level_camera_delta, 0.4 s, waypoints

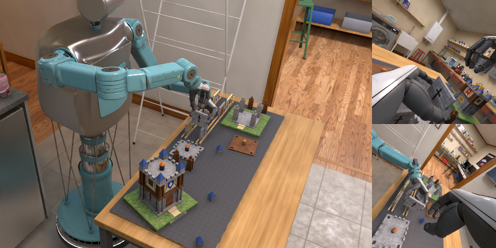R 107 795 1268, -1 100 -1, 73 1 69, 21, tips 15 29 125, 24 65 126, 6 65 125. L 131 911 1360, -55 17 -82, -83 0 56, 47, tips 15 -5 124, 15 -90 125, 6 -45 63. Base. Camera 1059, 4 57 82, 100 -7 0

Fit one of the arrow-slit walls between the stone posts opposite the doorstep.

R520511578500477500501t500500500i500500500m500499500 L500500500500500500484t500491501i501509500m500500500 B500501500
